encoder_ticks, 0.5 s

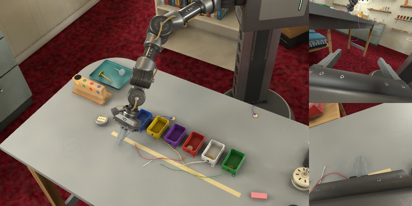R joints 91 62 -120 48 -32 -6 -54, 624 -796 888, 51 -46 -73, -66 -75 0, 0. L joints 52 38 -99 69 -8 60 -142, 473 137 745, -14 -98 -13, -99 14 -3, 110. Torso joints 698. Camera 1514 -609 2062, -68 -2 -73, 7 99 -8
3082,2748,685,2597,1686,1979,1433,0,2638,2483,925,2835,1961,2729,428,110,698

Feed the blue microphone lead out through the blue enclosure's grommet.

2973,2657,700,2381,1823,2047,1430,24,2638,2483,925,2835,1961,2729,428,110,698
